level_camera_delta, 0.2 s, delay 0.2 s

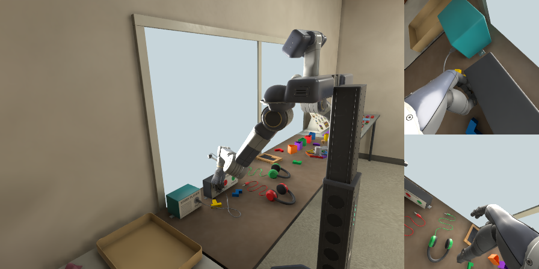R 483 264 1445, 0 100 0, -72 0 69, 96, tips 15 -10 124, 23 100 125, 6 104 125, -10 40 68, -22 39 61. L 65 670 1219, 23 94 26, 63 -35 70, 6, tips 13 -37 124, 26 -59 126, 6 -56 126, -10 -42 56, -22 -42 51. Base. Camera 1489, -2 25 97, 100 7 0

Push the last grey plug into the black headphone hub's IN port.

R465562486500503500460t500522501i501477500m500479500r500500499l500500499 L500495496500500500526t503515501i498488499m501485499r500502506l501503509
